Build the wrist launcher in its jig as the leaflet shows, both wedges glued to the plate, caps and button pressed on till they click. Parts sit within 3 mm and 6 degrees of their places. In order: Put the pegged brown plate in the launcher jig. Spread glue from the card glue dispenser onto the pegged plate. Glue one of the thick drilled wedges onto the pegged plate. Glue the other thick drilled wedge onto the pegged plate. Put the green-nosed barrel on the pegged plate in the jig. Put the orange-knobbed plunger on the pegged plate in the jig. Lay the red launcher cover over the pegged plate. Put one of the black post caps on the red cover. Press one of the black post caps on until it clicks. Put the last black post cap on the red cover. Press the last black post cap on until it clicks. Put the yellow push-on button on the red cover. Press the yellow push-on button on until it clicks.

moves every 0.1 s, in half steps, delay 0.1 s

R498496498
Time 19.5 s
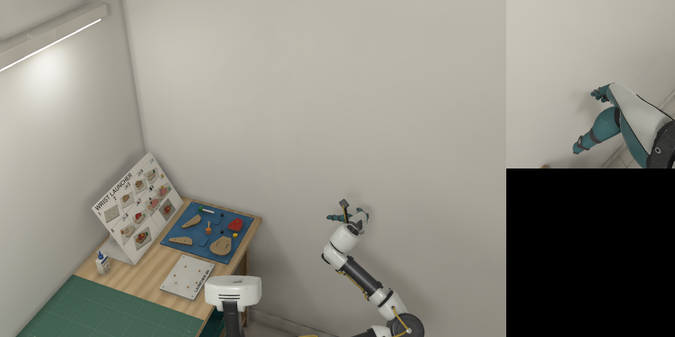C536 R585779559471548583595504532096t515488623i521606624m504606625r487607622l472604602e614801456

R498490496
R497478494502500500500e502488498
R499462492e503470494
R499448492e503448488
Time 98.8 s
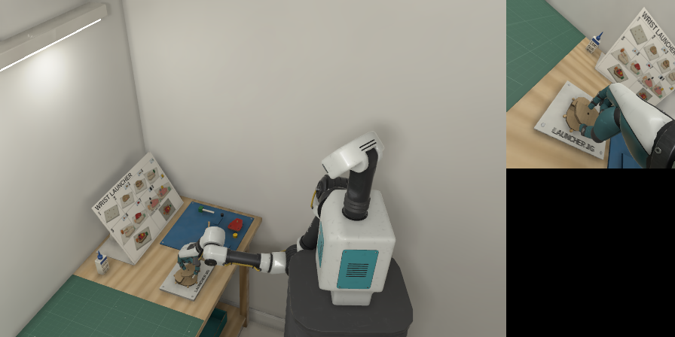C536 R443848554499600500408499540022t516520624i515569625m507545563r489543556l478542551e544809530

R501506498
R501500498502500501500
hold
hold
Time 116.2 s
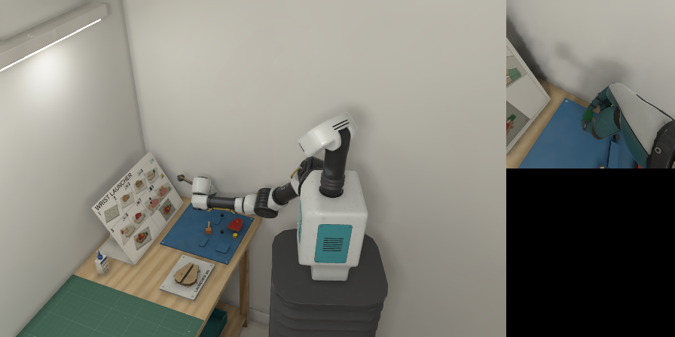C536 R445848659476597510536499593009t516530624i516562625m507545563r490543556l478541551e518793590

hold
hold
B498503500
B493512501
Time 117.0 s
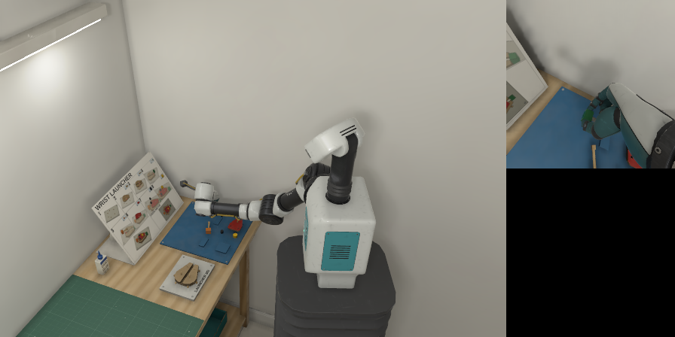C536 R450848646476597510536500593009t516530624i516562625m507545563r490543556l478541551e523793580

B483530501
B490519501
hold
hold
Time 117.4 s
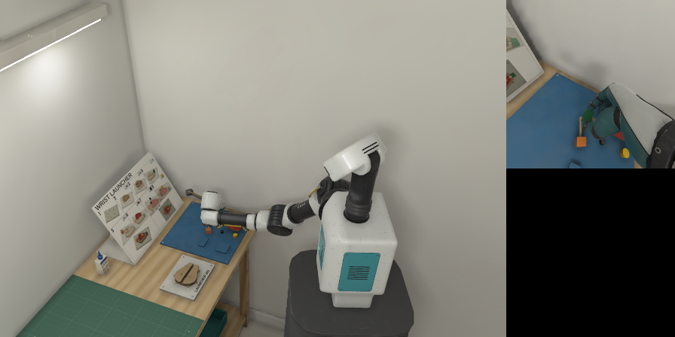C536 R456847633476596510536499593009t516530624i516562625m507545563r490543556l478541551e528793567

hold
hold
hold
hold
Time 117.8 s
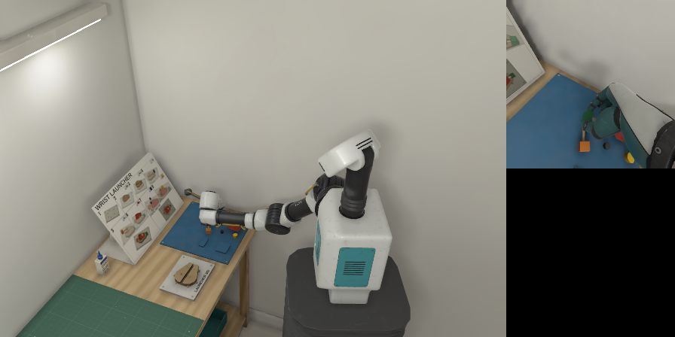C536 R455849635476597510536500593009t516530624i516562625m507545563r490543556l478541551e529793567

hold
hold
hold
hold
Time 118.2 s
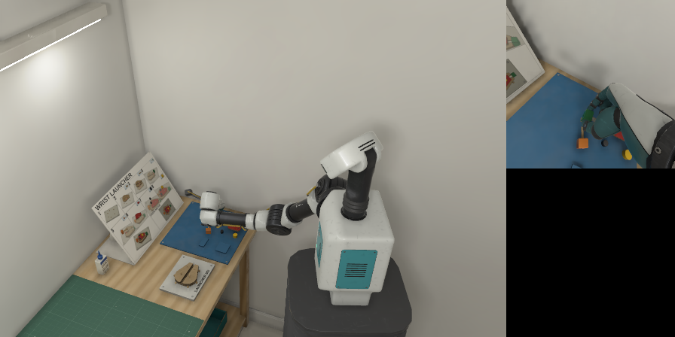C536 R455848635476597510536499593009t516530624i516562625m507545563r490543556l478541551e529793567

hold
R514498475500506500500
R526500451500514500500
R539506425500524500500
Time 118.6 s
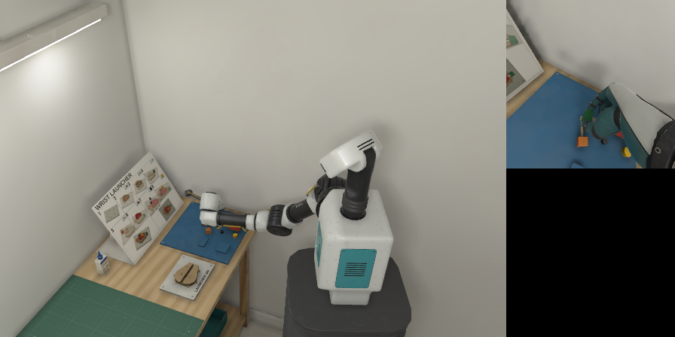C536 R456849632476597510538500592009t516530624i516562625m507545563r490543556l478541551e529794566

R548506409500530500500
R551510399500532500500
R552508397500532500500
R549508404500530500500
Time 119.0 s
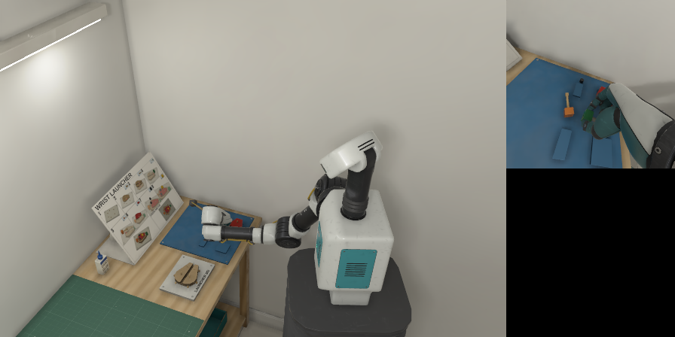C536 R466851611479596516558500581009t516530624i516562625m507545563r490543556l478541551e538803556

R544510413500528500500
R529518443501518498500
R514526472500508497500
R505522491
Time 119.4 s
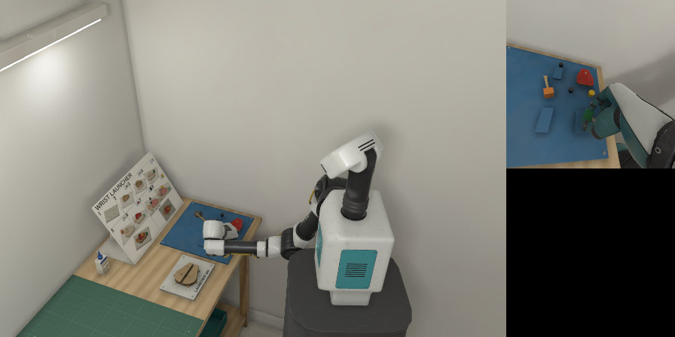C536 R472854599481596519568499573009t516530624i516562625m507545563r490543556l478541551e541806548

R503512497500502500500t501509498i501493498
R501504498t500503499i500497499
Rt500499500i500501500
R500498497t500496500i500503500
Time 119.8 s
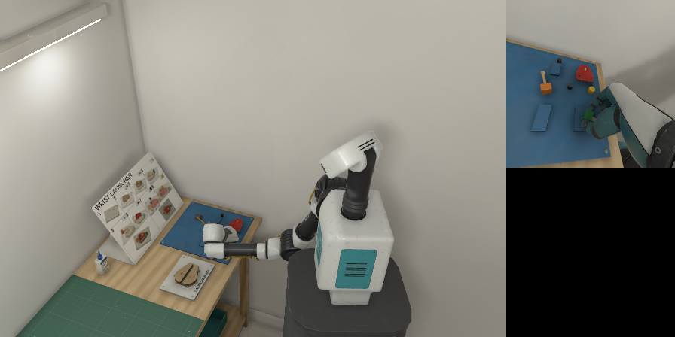C536 R473857599482597519569499572010t516529624i516563625m507545563r490543556l478541551e540806547

Rt500495500i500505500
Rt500495500i500506500m500499505r500498504l500499502
Rt500497500m500499506r500499503l500498505
Rm500500506r500498507l500499504
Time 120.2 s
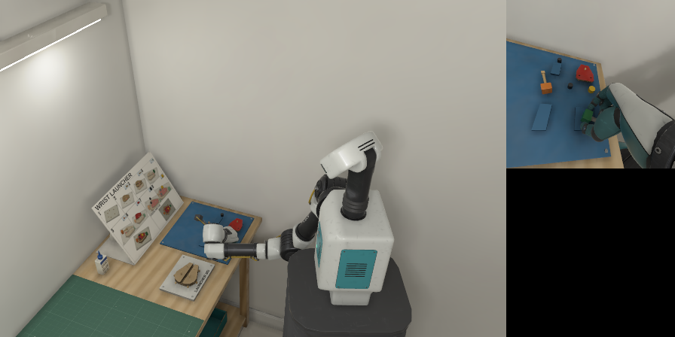C536 R473857599482597519569499572017t515524624i516569625m507544565r490542558l478541552e540806547

Rm499500506r500499504
Ri499500500m499500505r500500504l501500502
R501484498500496500500r500500502
R501464498500492500500m500500502r500500502l500500502
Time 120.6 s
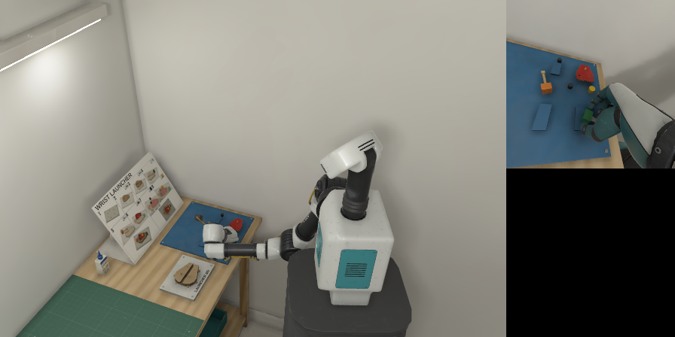C536 R473857599482597519569499572019t515523624i515570625m506544573r490541563l478540557e540806547

R503460500500476497500r500500502l500500502
R503476500501454496500r500500502
R503490500500438494500r500499501
R502494501500434494500l500500501
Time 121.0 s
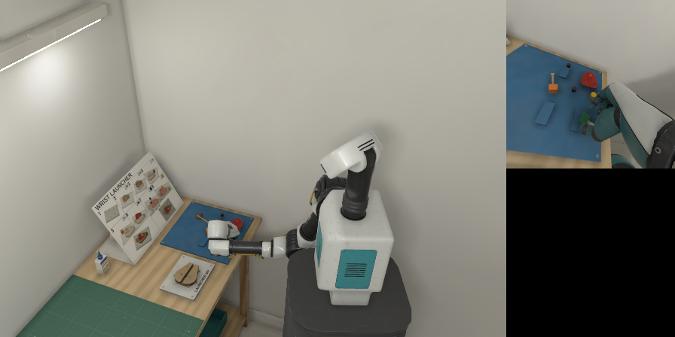C536 R473852599480597514551498586019t515523624i515570625m506544574r490541566l478540559e545807548

R500494500500432494500
R500496500502432494500
R500496500502432494500
R500494500500432494500
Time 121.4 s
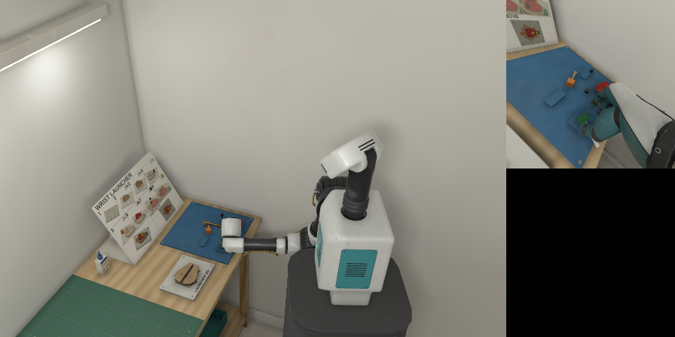C536 R473851599481598504500496600019t515523624i515570625m506544574r490540566l478540559e562808555

R498494499500432494500
R498496499500432494500
R498496499502432494500
R500494500502432494500
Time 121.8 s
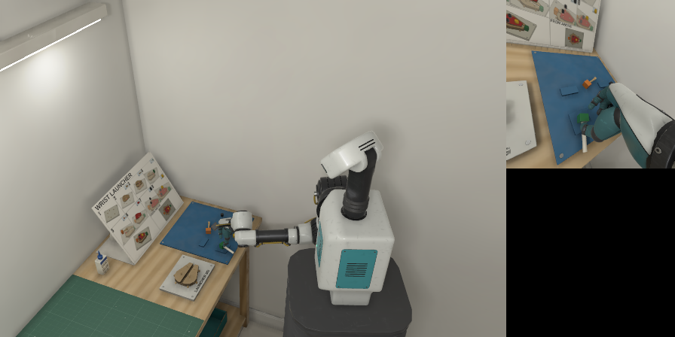C536 R473851599485599496458497591019t515523624i515570625m506544574r490540566l478540559e570804564

R500494500503434497500
R498496499503432497500
R498496499503432497500
R498496499504432498500
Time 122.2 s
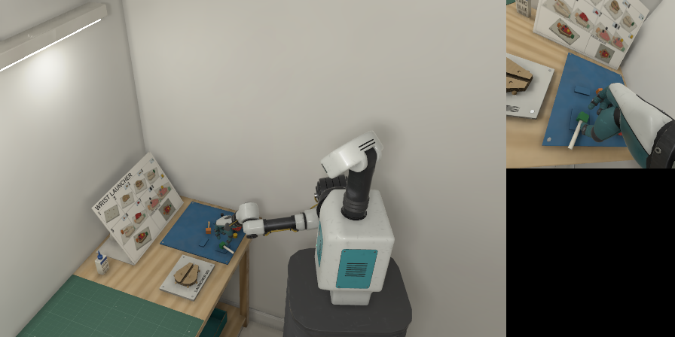C536 R473850599492599492417497556019t515523624i515570625m506544574r490540566l478540559e577794579

R497494500504432498500
R498496499504432498500
R497494497506432500500
R498496499506432500500
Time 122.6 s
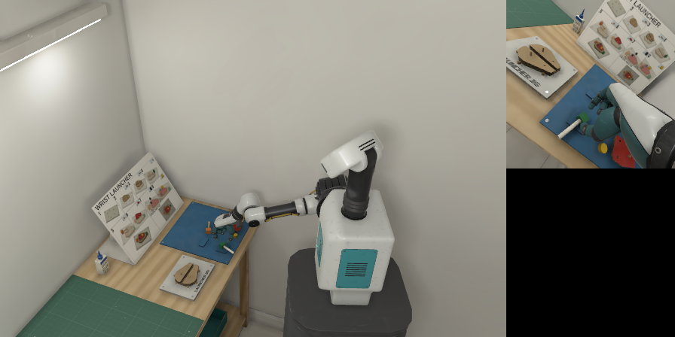C536 R473850599496600492401497517019t515523624i515570625m506544574r490540566l478540559e577787587

R498496499506432500500
R498496499506432500500
R498496499506434500500
R498494499506432500500
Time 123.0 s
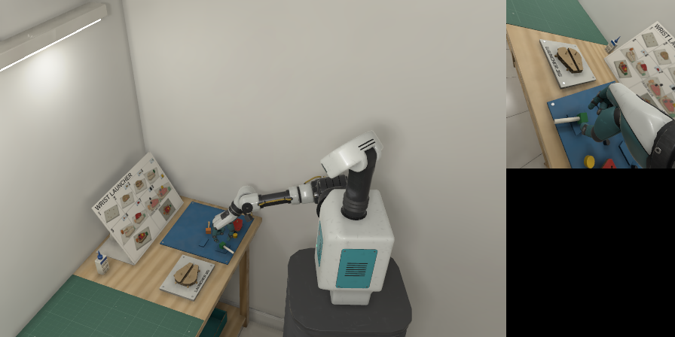C536 R473850599499600496405498469019t515523624i515570625m506544574r490540566l478540559e572780594

R500494497506436500500
R500494494506444500500
R501496496503456500500
R500496497503470500500
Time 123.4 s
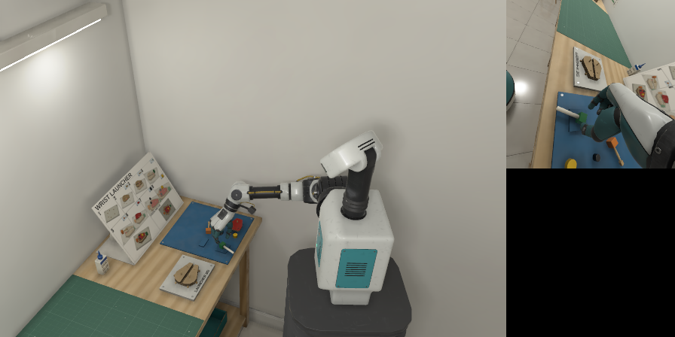C536 R472849599500600499426499433019t515523624i515570625m506544574r490540566l478540559e563781594

R501496498503484500500
hold
R501496498500498500500
hold
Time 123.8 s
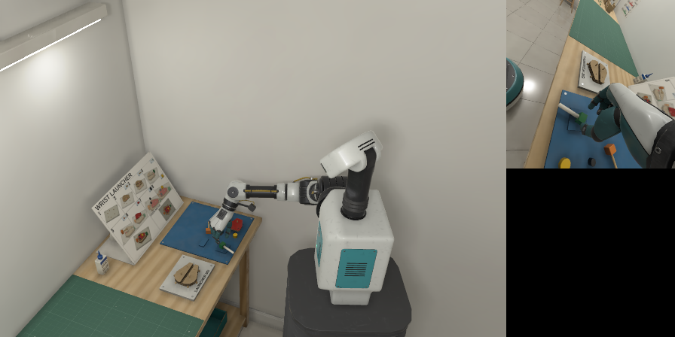C536 R473849599500600500433500425019t515523624i515570625m506544574r490540566l478540559e560782593

hold
R500498497
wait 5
R501498498
hold
R500498497
R500498497
hold
hold
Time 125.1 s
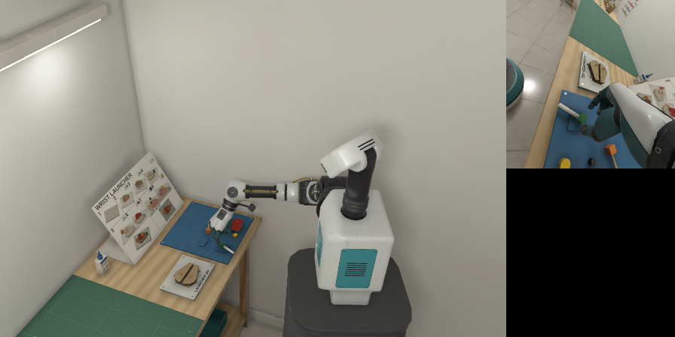C536 R472850599500600500434500425019t515523624i515570625m506544574r490540566l478540559e559782592

R498516499501504498500
R496534499500506497500
R497536497
R498522499t500504500i500495500
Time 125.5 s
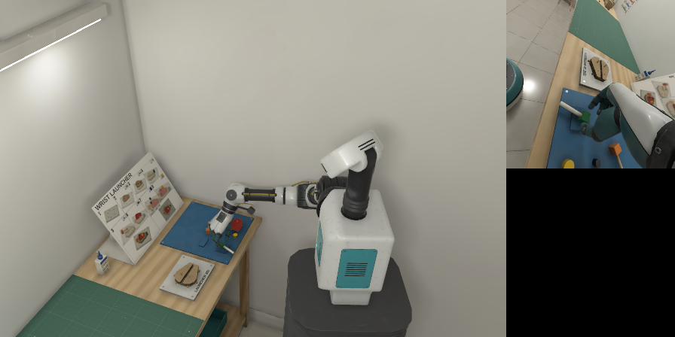C536 R472854599501600499432500427019t515523624i515570625m506544574r490540566l478540559e557784590

R500510497502500501500
R500504497t500504500i500495500
R501500498t499503500i500495500
Rt499503500i500495500
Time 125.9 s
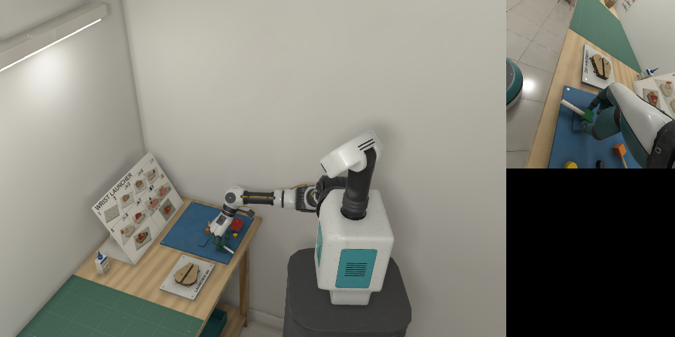C536 R472857599500600500432500427011t515528624i515565625m506544574r490540566l478540559e556786588

Rt500503500i501495500
Rt500501500i500498499
Rt501505499i501494498m500500499r500500499l501500499
Rt501510498i501491497m500500497r500500497l501500497
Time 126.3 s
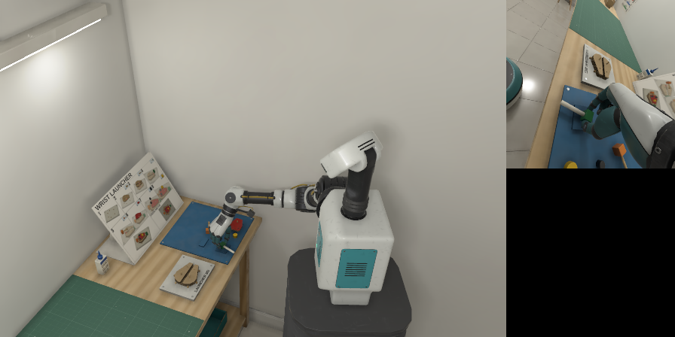C536 R472857599500600500432500427010t515528624i515562625m506544574r490540566l478540559e556786588

Rt501511497i501490497
R500486497500502500500t501512497i501489497m500500497r500500497l501500497
R497466495500506500500i502489497m500500497r500500497l500500498
R485460484500520500500m500500497r500500497l500500498
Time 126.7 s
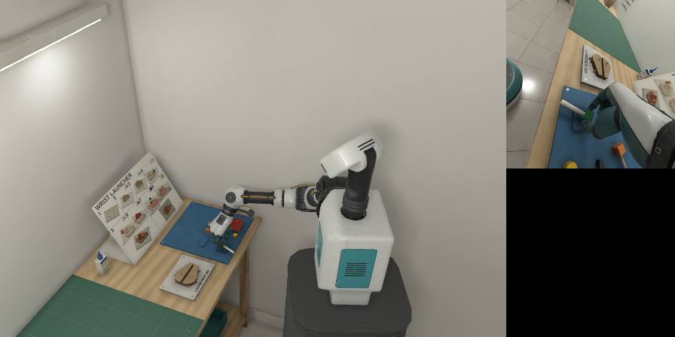C536 R472856599500600500431500428008t515529624i515562625m506544571r490540562l479540556e556786588

R471474469500542500500m500500497r500500497l500500498
R460490457500558500500
R456494453500566500500m500500497r500501497l500501498
R453494454502566501500
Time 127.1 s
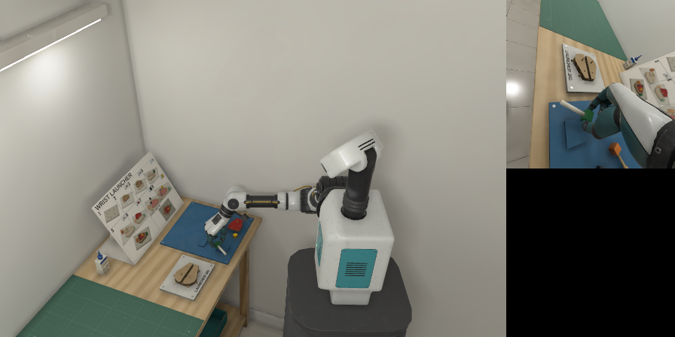C536 R465852593501600500412501452008t515529624i516562625m506544567r491540559l479540554e560788587

R453496454502564501500m500500497l500501498
R453498454502564501500m500500497r499501499
R454498455502566501500
R454498455501566498500
